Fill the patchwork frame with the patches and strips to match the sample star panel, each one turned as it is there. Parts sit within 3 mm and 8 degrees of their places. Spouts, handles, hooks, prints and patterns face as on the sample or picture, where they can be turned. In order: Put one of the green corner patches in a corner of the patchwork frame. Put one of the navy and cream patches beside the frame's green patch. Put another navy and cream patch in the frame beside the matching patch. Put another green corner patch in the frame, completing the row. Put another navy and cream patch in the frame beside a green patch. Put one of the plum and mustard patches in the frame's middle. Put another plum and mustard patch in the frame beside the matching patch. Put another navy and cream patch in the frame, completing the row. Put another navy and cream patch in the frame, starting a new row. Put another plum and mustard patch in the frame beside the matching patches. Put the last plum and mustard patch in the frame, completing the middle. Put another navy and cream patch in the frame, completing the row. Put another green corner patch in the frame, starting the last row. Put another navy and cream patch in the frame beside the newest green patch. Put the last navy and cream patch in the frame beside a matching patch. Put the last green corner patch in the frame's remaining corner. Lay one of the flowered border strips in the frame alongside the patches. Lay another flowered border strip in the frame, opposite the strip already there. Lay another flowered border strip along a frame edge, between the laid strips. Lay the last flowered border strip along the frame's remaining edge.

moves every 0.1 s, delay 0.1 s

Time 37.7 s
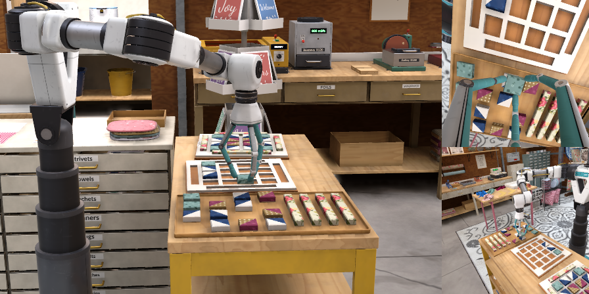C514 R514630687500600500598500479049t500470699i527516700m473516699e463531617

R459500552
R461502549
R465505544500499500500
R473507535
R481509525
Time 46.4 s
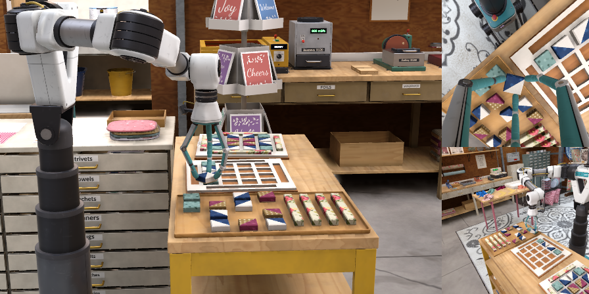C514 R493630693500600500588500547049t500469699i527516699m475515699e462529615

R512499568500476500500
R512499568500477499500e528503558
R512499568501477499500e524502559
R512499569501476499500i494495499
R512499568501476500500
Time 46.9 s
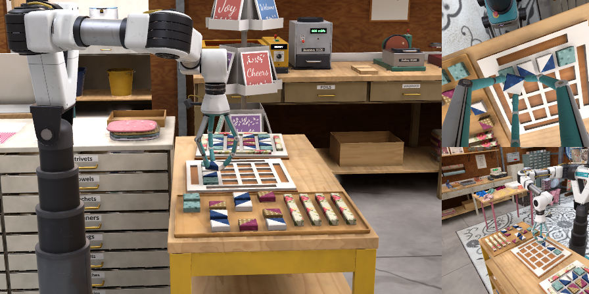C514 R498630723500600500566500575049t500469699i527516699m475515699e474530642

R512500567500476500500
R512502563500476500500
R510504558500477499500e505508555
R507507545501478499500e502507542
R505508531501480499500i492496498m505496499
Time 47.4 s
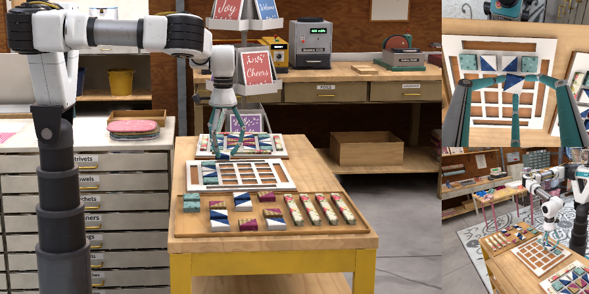C514 R503631750499600499535501594049t500469699i528515700m475515699e478534668

R503510517501486499500
R501511507
R499510503
R499509501
R499507501
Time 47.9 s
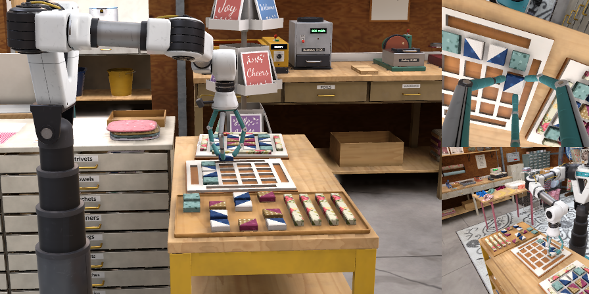C514 R504636756500600500520500598049t500468699i527516699m474514699e477537672

R499505500
hold
hold
hold
hold
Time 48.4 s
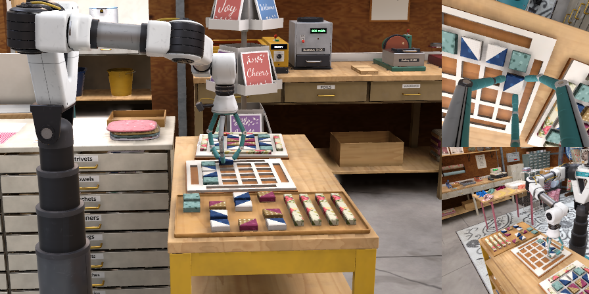C514 R504638756500600500520500598049t500468699i527516699m474514699e477538672

hold
R500502501499501500500
R501505502499502500500
R501506502
R501505502
R499503501500501500500t500506499i494495499m507497499
R498501500
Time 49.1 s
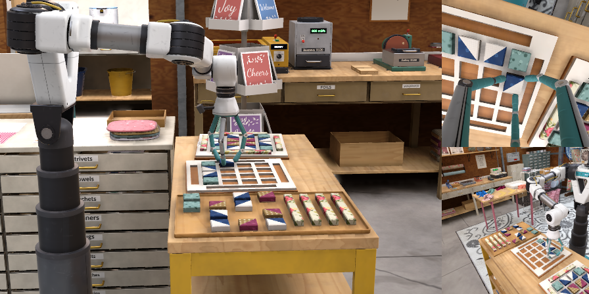C514 R505640756500600500522500598049t500468699i527515699m475514699e477539673

R498501500
hold
hold
Ri492496498m506496498
R500499501
hold
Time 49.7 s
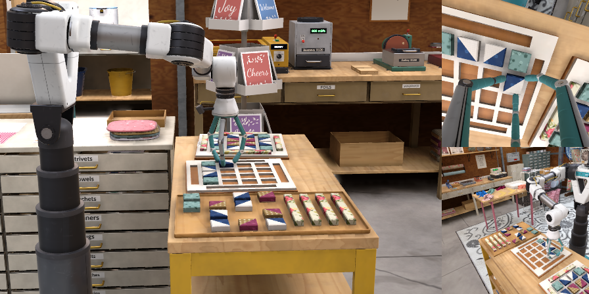C514 R504640756500600500523500597049t500469699i527516700m475515699e477539673

hold
R499501501t500504499i495497499m504497499
R499502501t500501500i498499500m502499500
R499502501t500499500i501500500m500501500
Rt500499500i501501500m499501500
R499499501t500498500i502501500m498501500
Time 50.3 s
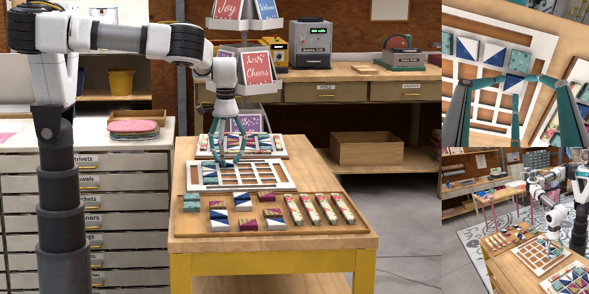C514 R504641756500600500523500597051t500468699i528516700m474516700e477540673

R499497501
R499491501m498501500
R499484501m498501500
R500478500m498501500
R500476497t500497500i502501500m497501500
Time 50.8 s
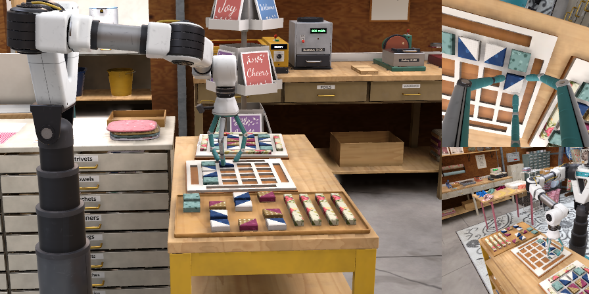C514 R504638756500600500522500597055t500466699i530517700m471517700e477538672

R503479486i503502500m497502500e501485484
R505484473500499500500e501487475
R510489458e499490462
R512492448m499500500e497491456
R513496441500499500500
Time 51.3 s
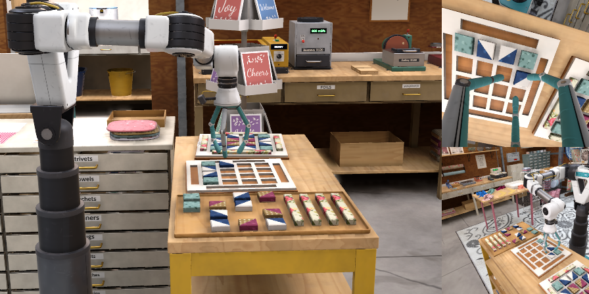C514 R507631746500600500522500598061t500463699i532519700m468519700e477532660

R514498439
R514499438
R515499438499499500500
R514499438e486496455
R514499438e485496458
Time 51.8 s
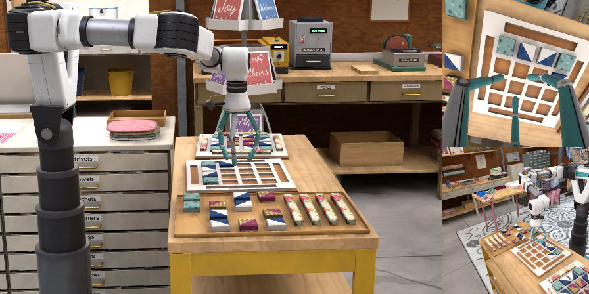C514 R514630719500600500520500598062t500463699i532519700m468519700e473531638

R514499439500499501500e483495459
R515498439e482497461
R515499439500499500500e482499464
R514499439e483499468
R514498438499499500500
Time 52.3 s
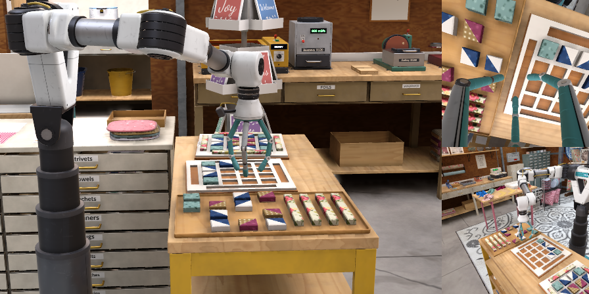C514 R521630691500600501519499598062t500463699i532519700m468519700e465529621

R514498438499499500500
R514499438
R514501439e482502476
R514502440500499500500e486502481
R513505443e486503483
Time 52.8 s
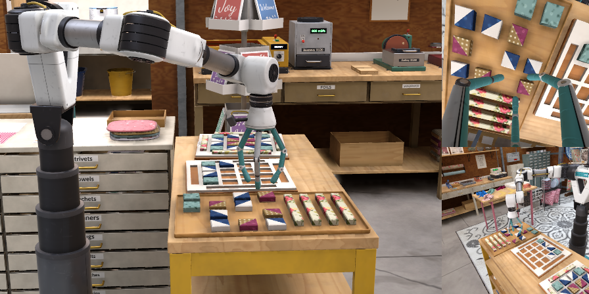C514 R528630664500600500518500598062t500463699i532519700m468519700e458529610

R511508453e490506488
R508509465499499499500
R504509481
R501509492
R500508499
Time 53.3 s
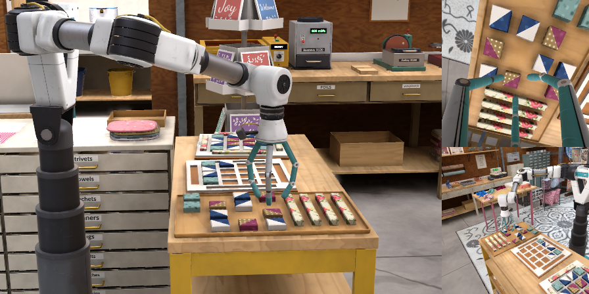C514 R532634647500600500516500599062t500463699i532519700m468519700e455532606

R499506501
hold
hold
hold
R499504501
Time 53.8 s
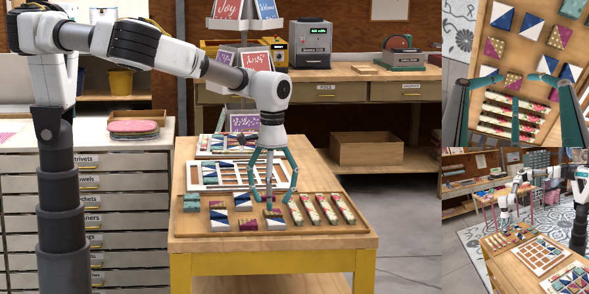C514 R532636647500600500516500599062t500463699i532519700m468519700e455533606

R499509500
R499512500
R499511500
R499508501
R499505501t500502500i497498500m503499500
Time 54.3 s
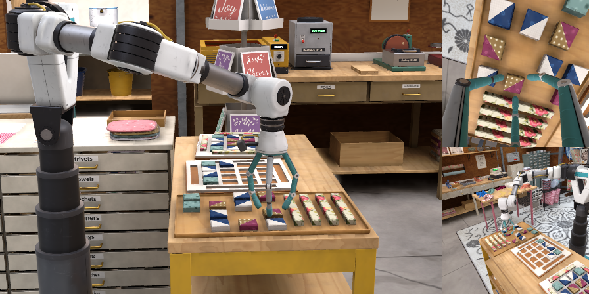C514 R532641646500600500516500599062t500463699i532519700m468519700e456535607

Rt500504500i495497500m504497500
R499499501t500504500m504497500
Rt500504500i495497500m505497500
Rt500501500i498499499m502500499
Rt500504499i493496498m506497498
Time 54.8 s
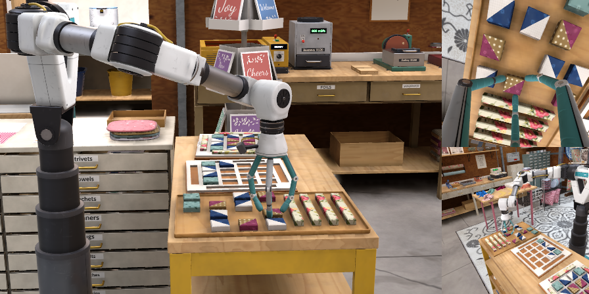C514 R532642646500600500516500599051t500468699i527516700m472516700e456535607

R499496501t500505499i492496498m507496498
R499490501t500505499
R499483502
R499476502e499489498
R498474505e500488499
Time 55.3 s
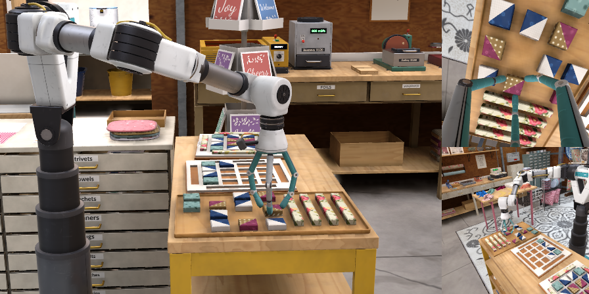C514 R532637646500600500516500599049t500469699i527516699m473515699e455533606

R496477512e500488500
R493482523e504492504
R489488537500501501500e506493508
R486491549
R483495558
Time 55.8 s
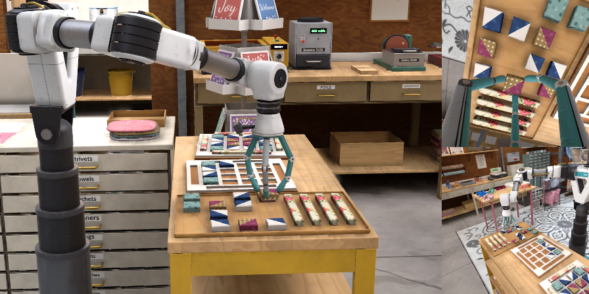C514 R529630657500600500517500599049t500469699i527516699m473515699e457529608

R481498563
R481499565e517501523
R482499566e518501526
R482499566500501500500e518500528
R481499565e519501532
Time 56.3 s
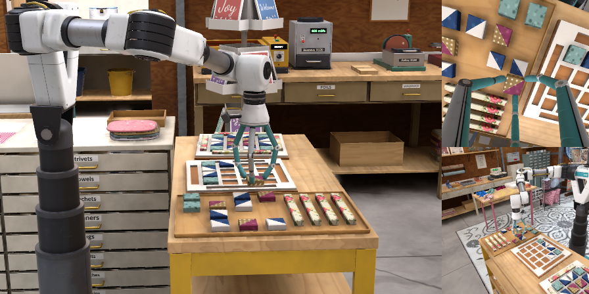C514 R521630685500600500518500598049t500469699i526516699m473515699e464529619

R481499565i494495498
R481498565
R481499566501500500500
R481499565e517504542
R481500565e515502543
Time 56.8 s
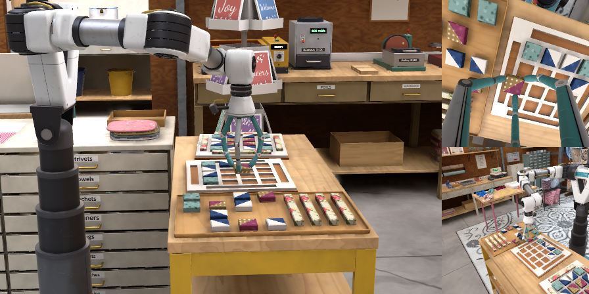C514 R513630713500600500518500598049t500469699i527515699m473515699e472530636

R482500564500501500500
R483502561
R484504555
R487507543501501499500
R491508530
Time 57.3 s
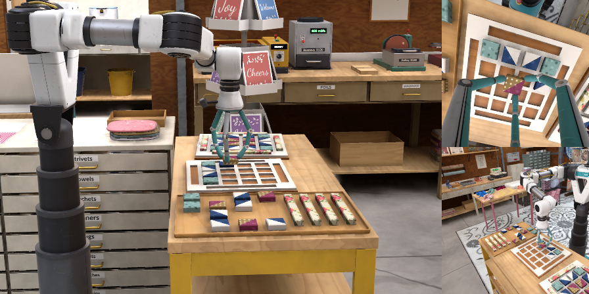C514 R506632738499600500519500598049t500469699i527515699m473515699e477533655

R495510516
R497511507
R499510502500500500500t500505499i493497499m506497499
R499509501
R499507501
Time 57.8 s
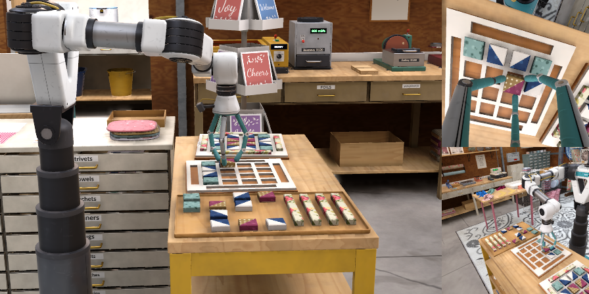C514 R505636742500600500520500598049t500469699i527516699m473515699e477536658

R499505501
R499502501
hold
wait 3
R499502501
R499505501499499500500
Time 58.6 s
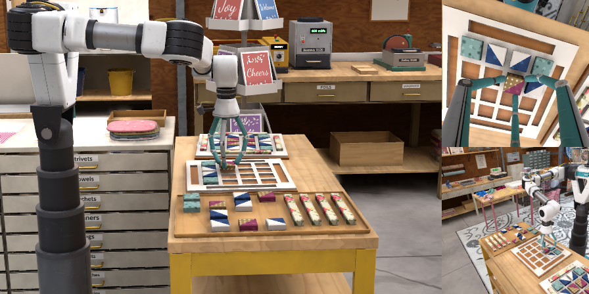C514 R505638742500600500520500598049t500469699i527516699m473515699e477537658

R499506502
R500504502
R499502501e500499500
R499501499i494495499e500498499
hold
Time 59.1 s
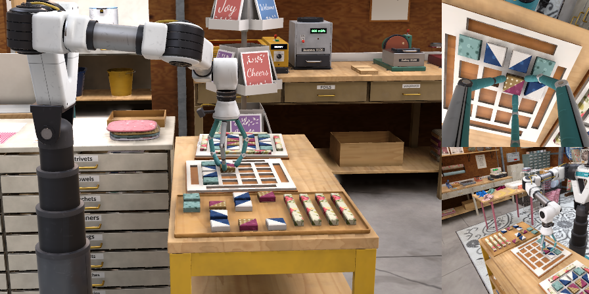C514 R505640742500600500519500598049t500469699i527516699m473515699e477538659

hold
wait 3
R499501502t500502499i496498499m503498499
R499502502t500499500i500500501m500500501
Ri501500500m499501500
Rt500499500i502501500m499501500
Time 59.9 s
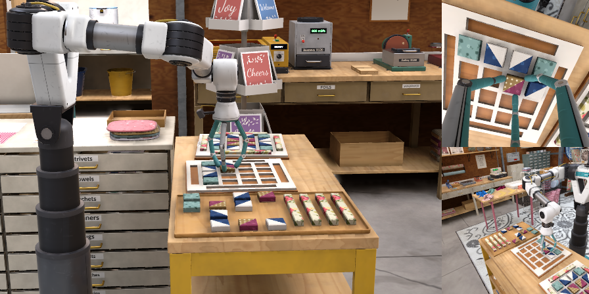C514 R505641742500600500519500598051t500468699i528516700m472516700e477538660

Rt500499500
R499496501
R500491501i501501500m499501500
R500484500
R499479499t500499501m499501500
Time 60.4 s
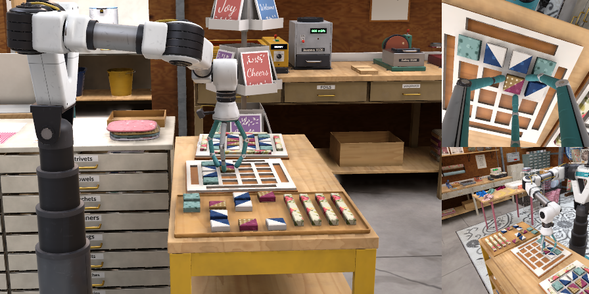C514 R505639742500600500519500598054t500467699i530517700m471517699e477537659

R498477496t500497501i502501500m497502500
R497479486500501500500t500496500m497502500
R497483473i502501500
R495489457t500499500e492488457
R493493446500501500500e488489449
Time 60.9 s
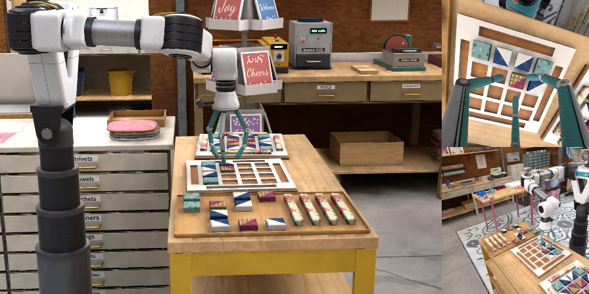C514 R504631736500600500520500598061t500463699i532518700m468519699e476532650

R492496439e484492444
R492498437e481494445
R492499436500501501500e477495444
R493499436e474496446
R492499436e471497447
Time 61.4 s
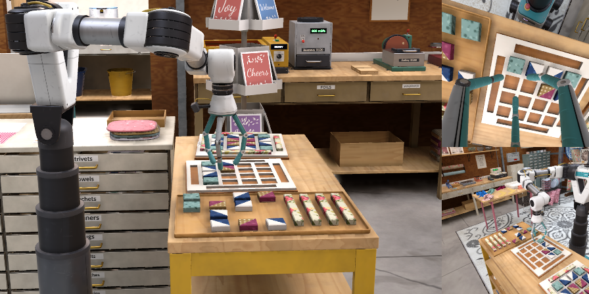C514 R502630708500600500521499598061t500463700i532518700m468519699e467528625

R492499436499501500500e469496450
R492500437e466496451
R493499437499501500500e465496455
R492502438
R493505441499501500500
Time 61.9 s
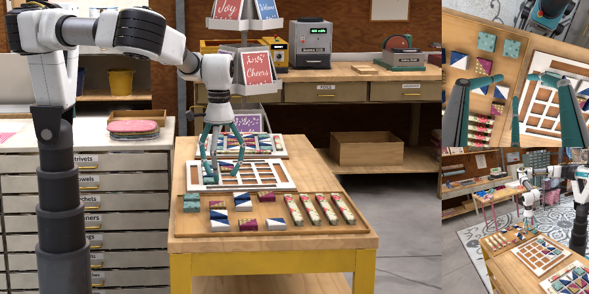C514 R499630680500600500522500597061t500463700i532518700m468519699e453527604

R494509452
R495510464500501500500
R497510480
R498509491
R499508499
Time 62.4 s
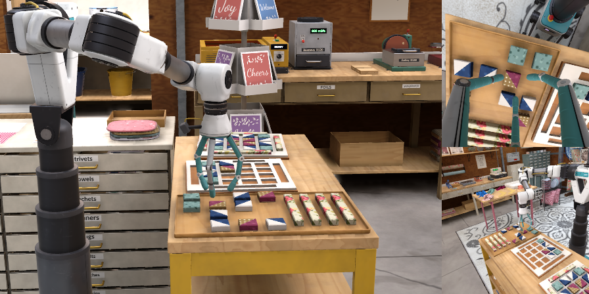C514 R498634662500600501523499597061t500463700i532518700m468519699e444529595

R500505501
R499503502
hold
hold
hold
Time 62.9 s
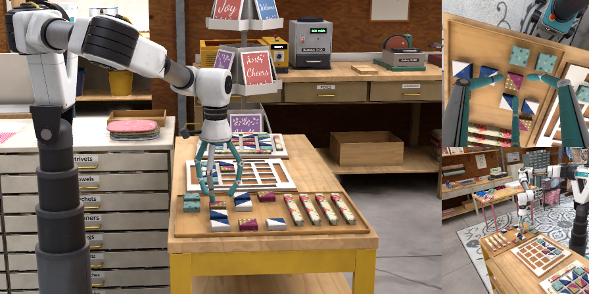C514 R498636662500600500524500597061t500463700i532518700m468519699e444530595

R499504501
R499509500
R499513500e502505502
R500511500
R499508501
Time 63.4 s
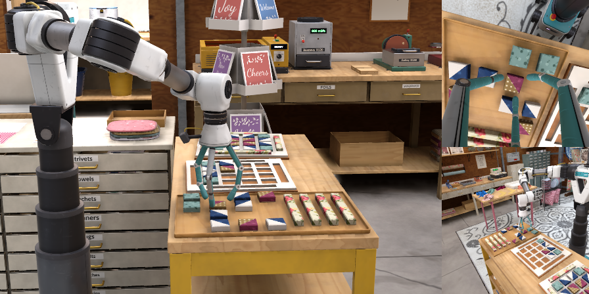C514 R498640662500600500523500597061t500463700i532518700m468519699e445532596

R499505501t500503500i497499500m502499500
Rt500505500i495497500m504497500
R499499501t500505500
Rt500505500i496497500m504497500
Rt500502500i497498499m502499500
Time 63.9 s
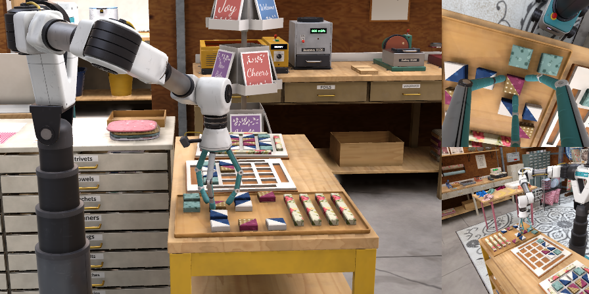C514 R498642662500600500523500597051t500468700i528516700m472516699e445532596

Rt500505499i492496498m507496499
R499497501
R499491501t500506498i492496498m508496498
R499483501t500506499
R500476502i492495498
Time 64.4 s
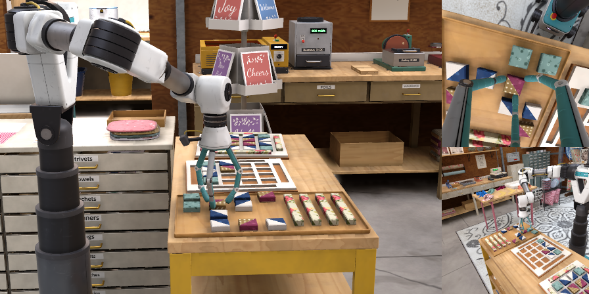C514 R497639662500600500523500597049t500470699i526515699m473516699e445531595

R500473505t500505499
R501476513499500500500
R502482524
R505488539e523494521
R507492552500499500500e532496532
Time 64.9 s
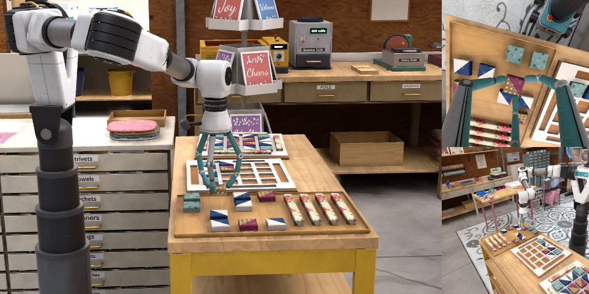C514 R499631669500600500524500597049t500470699i526515699m473516699e448527599

R507496562e536497539
R508498567
R508499569500499500500
R508499570
R508499569500499500500e531506553
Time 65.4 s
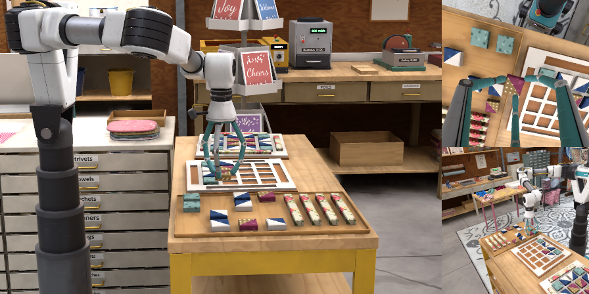C514 R502630697500600499522501598049t500470699i526515699m473516699e464528619

R508500568501499500500e527505553
R507502564
R507504558501499499500
R505507546
R503509532500498499500
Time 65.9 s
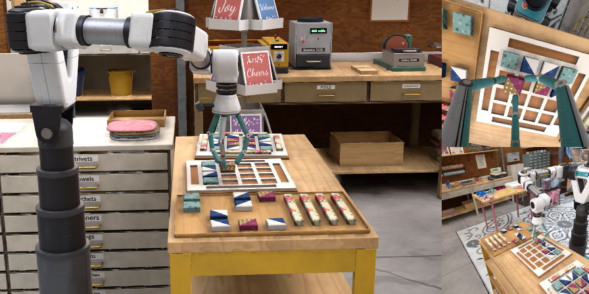C514 R505632723500600500521500598049t500470699i526515699m473516699e474531642

R501510518
R500510508
R500510502
R499509501
R499507501
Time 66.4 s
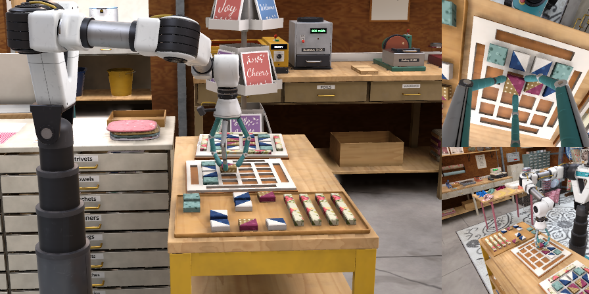C514 R506636727500600500520500598049t500470699i526515699m473516699e475534646

R499505501
hold
hold
hold
R498502501
R498504500500499500500
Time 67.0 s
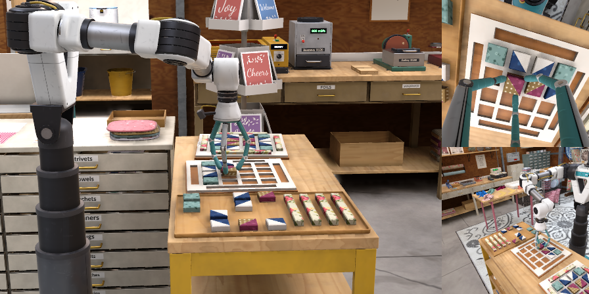C514 R506638727500600500519500598049t500470699i526515699m473516699e475536646

R499505501
R500504501
R499502501i492496498m508496498
R498501500
hold
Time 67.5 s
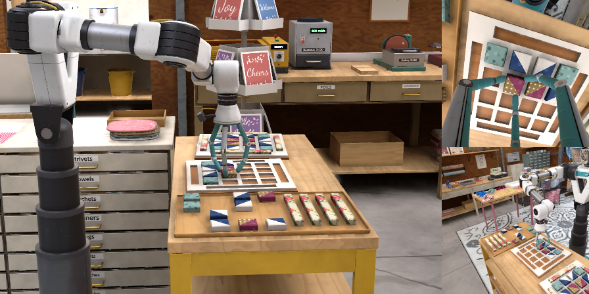C514 R506640727500600500519500598049t500470699i526515699m473516699e475537646

hold
hold
R499501502t500504500i494497499m506497499
R499502501t500501500i498499500m502499500
R499502501t500499500i501500500m499500500
Ri501501500m499501500
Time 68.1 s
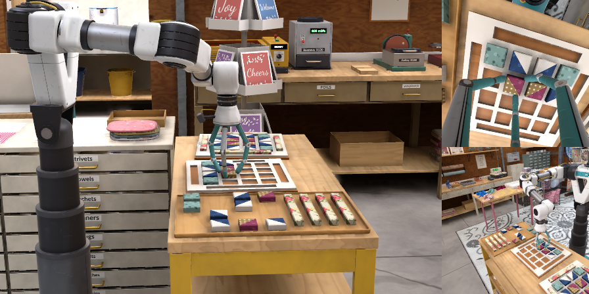C514 R505641727500600500519500598051t500469699i527516700m472516700e475537646

R500499501t500498500i502501500m499501500
R500497501m499501500e501496501
R500491501
R499484501t500499500i501501500
R499478500
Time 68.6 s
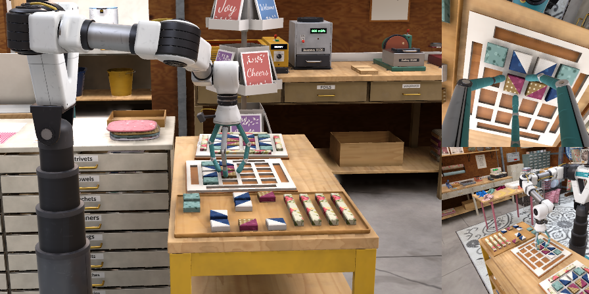C514 R506639727500600500519500598055t500467699i529517700m470517700e475535646

R499476497t500497500i502501500m498501500
R501479487t500496500i503502500m497501500
R503484474500501500500t500497500
R505489459m499501500e489490466
R506493448500502500500e485491459
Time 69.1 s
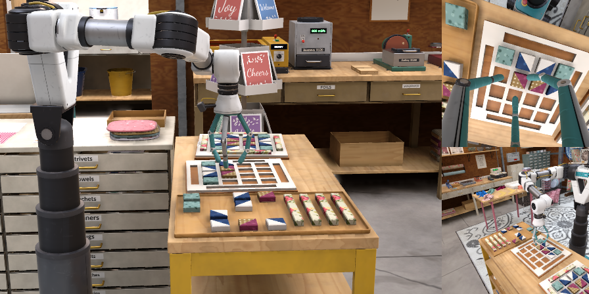C514 R507631719500600500519500598062t500463699i532519700m468518700e473530638

R506496442
R507497440
R507498440499501500500
R507499440499502500500e477498460
R506500440e476498462
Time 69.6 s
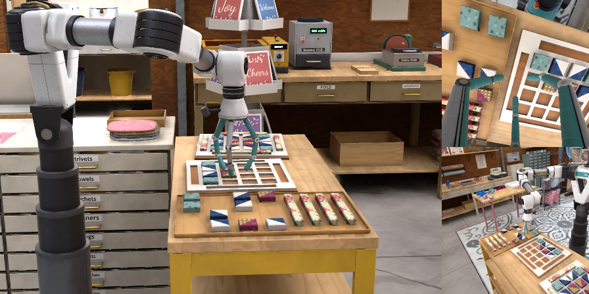C514 R511630693500600500521500598062t500463699i532519700m468519700e464528619

R506501440e475497464
R507502441500501500500e476499468
R507504444500502500500
R505508454
R503510466
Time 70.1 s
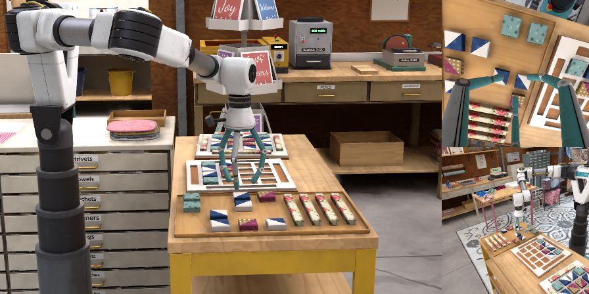C514 R514632668500600501524499597062t500463699i532519700m468519700e454528605

R502511481499501500500
R501510492
R500508499
R500505501
R499502501
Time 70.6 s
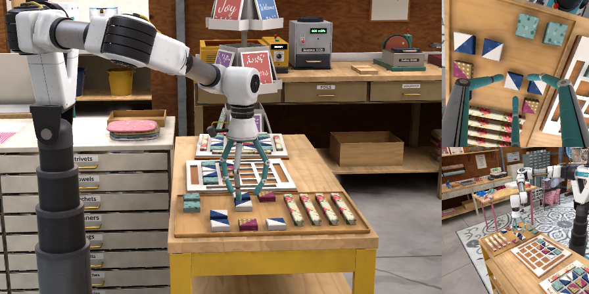C514 R515636663500600500524500597062t500463699i532519700m468519700e453531603

hold
hold
R499504501
R499509500
R499513500
R499512501
